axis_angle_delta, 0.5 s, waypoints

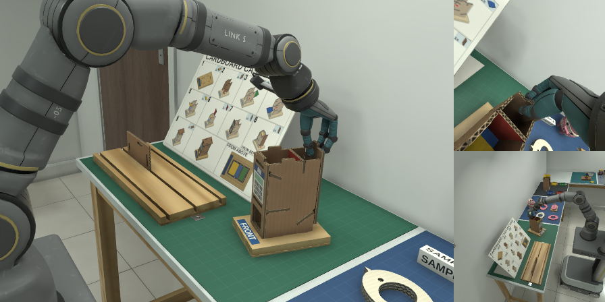R 616 8 155, 2 2 -100, 99 -17 1, 2, tips 13 30 105, 18 46 105, 3 44 106. Base. Camera 34 -547 473, 52 76 -38, 83 -56 3

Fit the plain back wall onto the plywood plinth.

position: 0.0 -0.1 -0.5; rotation: -0.71 -0.10 -0.70 0.2; gripper: 0.0; thumb: 0.0 0.7 -0.2; index: 0.0 -0.2 -0.1; middle: 0.0 -0.2 -0.1
base: 0.0 0.0 0.0
